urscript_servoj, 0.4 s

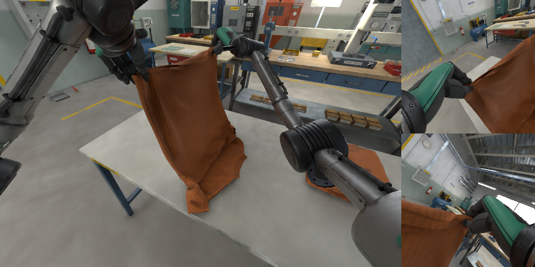R joints 71 17 -20 54 41 -29 -11, 814 -212 447, 77 18 -61, 60 12 79, 0, tips 16 39 124, 22 52 126, 3 48 125, -13 47 121, -27 49 109. L joints 78 19 -47 112 25 -115 84, 517 44 452, 38 -24 -89, -85 -47 -24, 0, tips 14 -43 124, 22 -51 126, 3 -48 126, -12 -47 121, -28 -49 110. Torso joints 317. Base. Head -11 36. Camera 115 -13 584, 75 -16 -64, -20 -98 2
servoj([1.2334, 0.2938, -0.3435, 0.9508, 0.7188, -0.5057, -0.1852]) # right
rq_move(255) # right
set_thumb([0.016, 0.039, 0.124]) # right
set_index([0.022, 0.052, 0.126]) # right
set_middle([0.003, 0.048, 0.125]) # right
set_ring([-0.013, 0.047, 0.121]) # right
set_little([-0.027, 0.049, 0.109]) # right
servoj([1.3614, 0.3351, -0.8134, 1.9632, 0.4440, -2.0026, 1.4665]) # left
rq_move(255) # left
set_thumb([0.014, -0.043, 0.124]) # left
set_index([0.022, -0.051, 0.126]) # left
set_middle([0.003, -0.048, 0.126]) # left
set_ring([-0.012, -0.047, 0.121]) # left
set_little([-0.028, -0.049, 0.110]) # left
set_torso([0.317])
set_base([0.000, 0.000, 0.0000])
set_head([-0.1996, 0.6304])

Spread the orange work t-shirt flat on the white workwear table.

servoj([1.2398, 0.2878, -0.3470, 0.9352, 0.7217, -0.4993, -0.1920]) # right
set_thumb([0.022, 0.082, 0.097]) # right
set_index([0.018, 0.024, 0.111]) # right
set_middle([0.006, 0.035, 0.118]) # right
set_ring([-0.013, 0.047, 0.122]) # right
set_little([-0.027, 0.050, 0.109]) # right
servoj([1.3574, 0.3404, -0.8112, 1.9610, 0.4451, -1.9960, 1.4634]) # left
set_thumb([0.021, -0.085, 0.096]) # left
set_index([0.018, -0.024, 0.112]) # left
set_middle([0.006, -0.034, 0.117]) # left
set_base([0.002, 0.002, -0.0009])
